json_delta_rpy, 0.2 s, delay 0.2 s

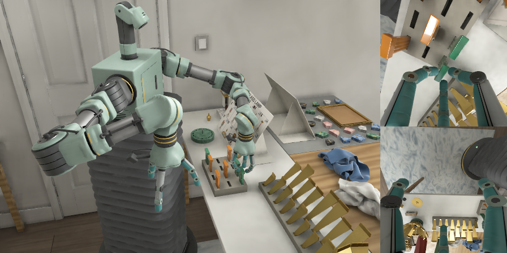R 336 -452 372, 0 0 -100, 0 100 0, 142, tips 0 -82 147, 71 41 147, -71 41 147. L 486 41 114, 0 0 -100, 4 100 0, 24, tips 0 19 146, 18 -10 147, -17 -10 147. Base. Camera 612 -1128 969, -26 83 -49, 96 28 -3

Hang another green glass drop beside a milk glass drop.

{"left": {"position": {"x": 0.1, "y": 0.3, "z": -0.3}, "grip": 0.13, "thumb": {"thumb_x": 0.0, "thumb_y": 2.2, "thumb_z": 0.0}, "index": {"index_x": 2.3, "index_y": -1.8, "index_z": 0.2}, "middle": {"middle_x": 2.6, "middle_y": 2.1, "middle_z": 0.2}}}
